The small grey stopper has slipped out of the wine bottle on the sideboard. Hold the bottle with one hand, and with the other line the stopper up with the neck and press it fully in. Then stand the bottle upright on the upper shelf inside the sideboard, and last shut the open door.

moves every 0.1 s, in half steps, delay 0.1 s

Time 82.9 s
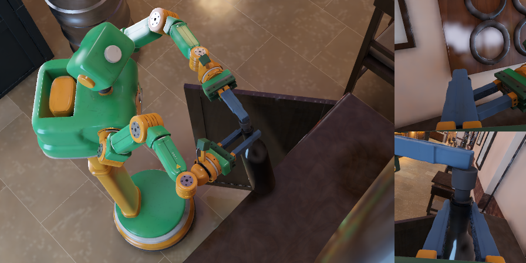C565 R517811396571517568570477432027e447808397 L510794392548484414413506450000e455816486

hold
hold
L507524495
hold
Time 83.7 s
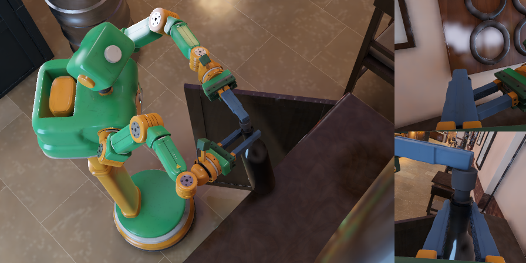C565 R517811396571517568570477432027e447808397 L510794392548483414413506450000e455816486

hold
hold
hold
hold
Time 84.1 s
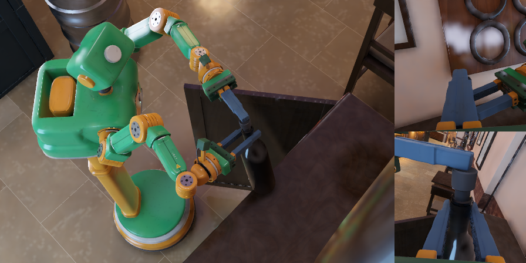C565 R517811396571517568570477432027e447808397 L510794392548483414413506450000e456816486

hold
L506526492
hold
hold
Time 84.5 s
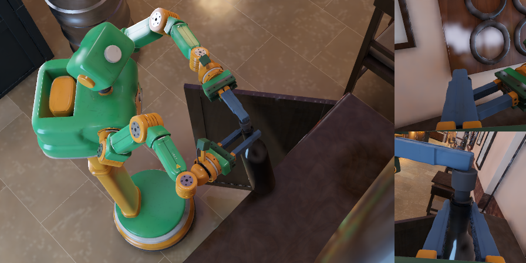C565 R517811396571517568570477432027e447808397 L510794392548483414413506450000e456817486

hold
hold
hold
L507526495
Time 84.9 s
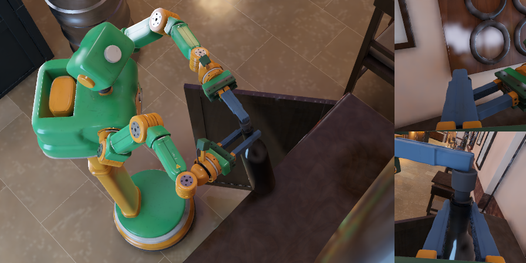C565 R517811396571517568570477432027e447808397 L510794392548483414413506450000e456817486

hold
hold
hold
hold
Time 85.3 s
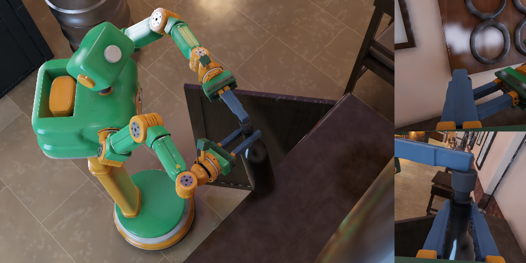C565 R517811396571517568570477432027e447808397 L510794392548483414413506450000e456817486

hold
hold
hold
hold
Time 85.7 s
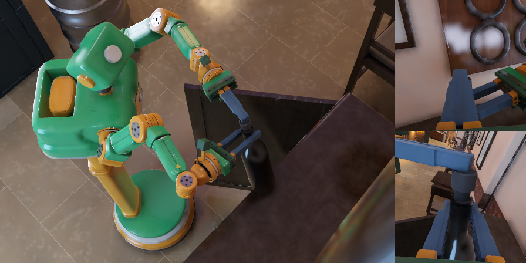C565 R517811396571517568570477432027e447808397 L511795392548483414413506450000e456817486

L505526494
hold
L508526493
hold
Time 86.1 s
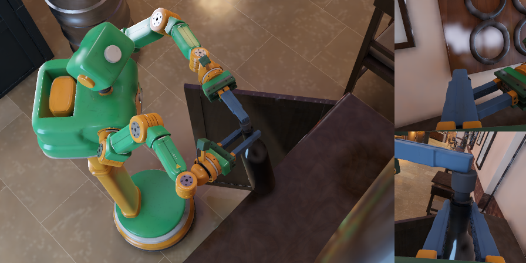C565 R517811396571517568570477432027e447808397 L510795392548483414413506450000e456817486

hold
hold
hold
L507526495
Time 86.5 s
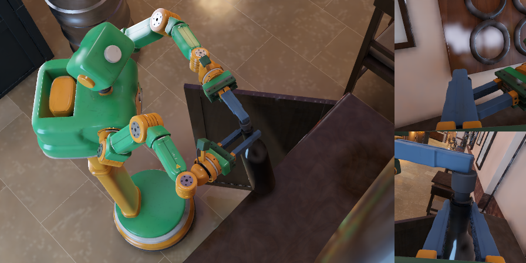C565 R517811396571517568570477432027e447808397 L511795392548483414413506450000e456817486

hold
hold
hold
hold
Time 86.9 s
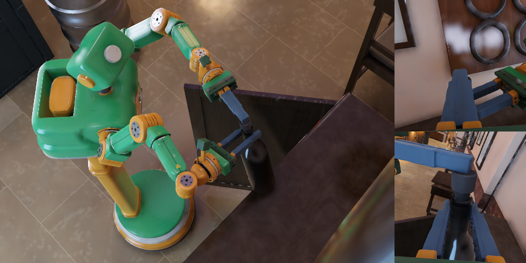C565 R517811396571517568570477432027e447808397 L510795392548483414413506450000e456817486

L508526493
hold
hold
hold
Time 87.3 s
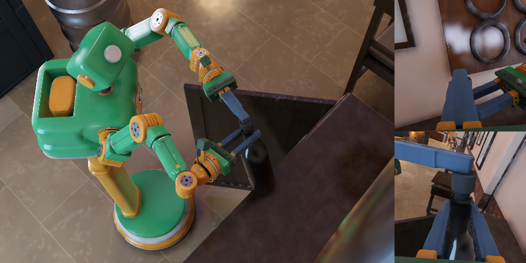C565 R517811396571517568570477432027e447808397 L511795392548483414413506450000e456817486

hold
hold
L507526495
hold
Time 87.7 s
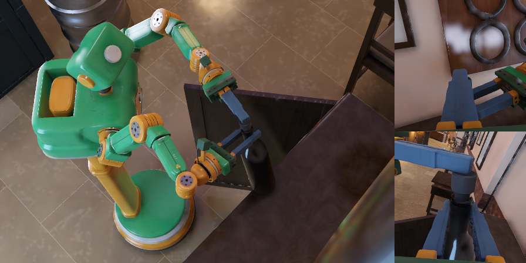C565 R517811396571517568570477432027e447808397 L511795392548483414413506450000e456817486

hold
hold
L506526492
hold
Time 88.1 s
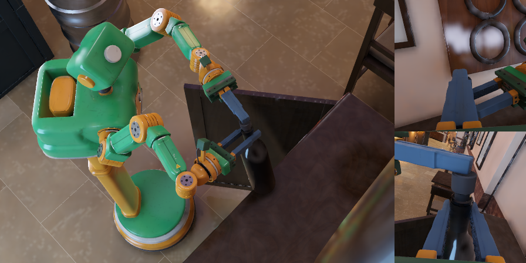C565 R517811396571517568570477432027e447808397 L511795392548483414413506450000e457818486

hold
L507526495
hold
hold
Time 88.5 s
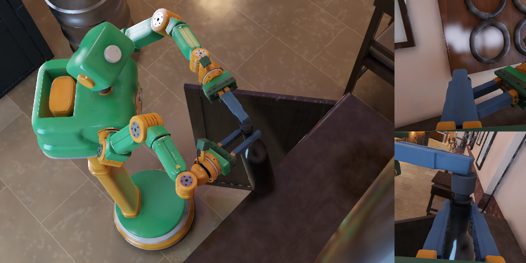C565 R517811396571517568570477432027e447808397 L510795392548483414413506450000e457818486

L508526493
hold
hold
hold
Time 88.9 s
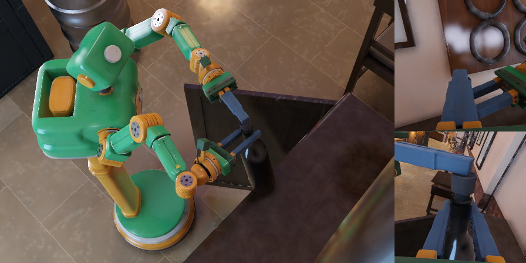C565 R517811396571517568570477432027e447808397 L510795392548483414413506450000e457818486

hold
L508526496
hold
L508526493
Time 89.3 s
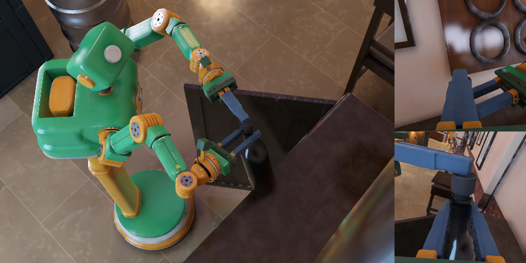C565 R517811396571517568570477432027e447808397 L511795392548483414413506450000e457818486

hold
hold
L507526495
hold
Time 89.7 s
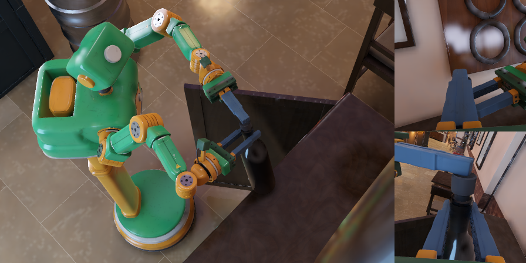C565 R517811396571517568570477432027e447808397 L511796392548483414413506450000e457818486

hold
L508526493
hold
hold
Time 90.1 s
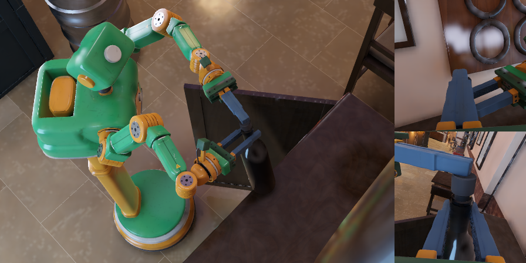C565 R517811396571517568570477432027e447808397 L511796392548483414413506450000e457818486

hold
hold
L507526495
hold
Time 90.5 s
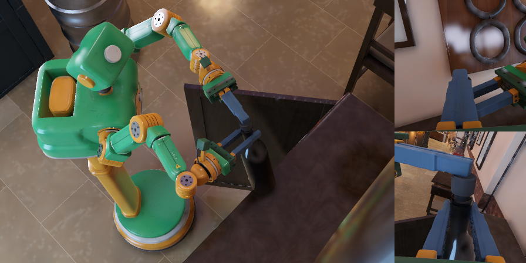C565 R517811396571517568570477432027e447808397 L511796392548483414413506450000e457818486

L508526493
hold
hold
hold
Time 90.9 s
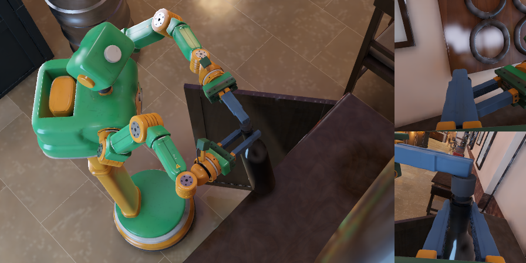C565 R517811396571517568570477432027e447808397 L511796392548483414413506450000e457819486

L508526496
hold
hold
L508526493
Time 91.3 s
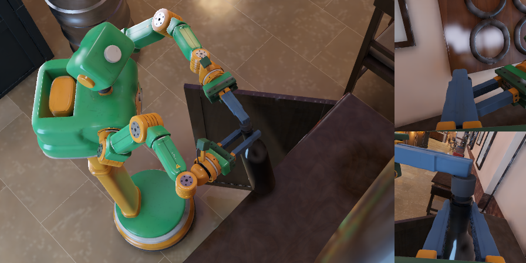C565 R517811396571517568570477432027e447808397 L511796392548483414413506450000e458819487

hold
hold
hold
L508526493
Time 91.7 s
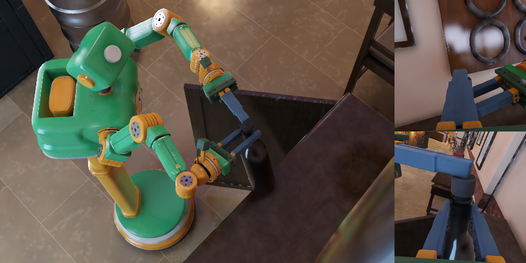C565 R517811396571517568570477432027e447808397 L511796392548483414413506450000e458819486

hold
hold
hold
L507526495
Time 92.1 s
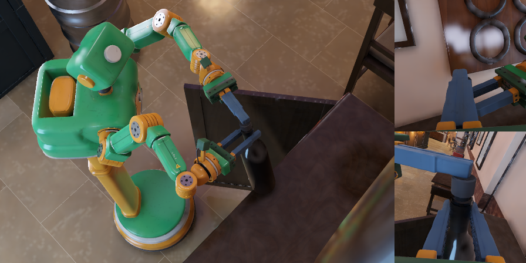C565 R517811396571517568570477432027e447808397 L511796392548483414413506450000e458819486

hold
L508526493
hold
hold
